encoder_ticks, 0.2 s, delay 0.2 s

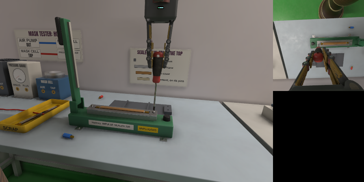R joints 44 9 27 86 0 56 -31, 450 -401 254, 1 0 -100, 22 98 0, 31. Torso joints 268. Base. Camera -34 -313 296, 96 -4 -29, -4 -100 3
2548,2156,2360,3028,2051,2689,1690,31,268,0,0,2048

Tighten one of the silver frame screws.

2546,2157,2359,3027,2053,2690,1036,0,269,0,0,2048
